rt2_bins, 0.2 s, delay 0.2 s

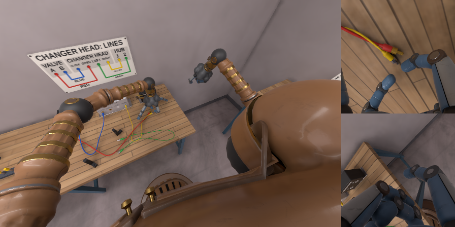R 671 -523 235, 47 4 -88, -88 3 -47, 0, tips 0 28 137, 30 0 179, 0 -23 92, -29 0 179. L 697 -163 33, -1 2 -100, 96 28 -1, 24, tips 0 22 163, 146 0 157, 0 -22 163, -146 0 157. Base. Camera 103 -37 809, 52 -25 -81, -44 -90 0

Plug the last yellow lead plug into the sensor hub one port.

0 128 128 128 128 128 128 255 128 128 128 128 128 128 128 128 128 128 128 128 127 133 123 128 128 128 224 128 128 128 128 128 128 128 128 128 128 128 128 128 128 128
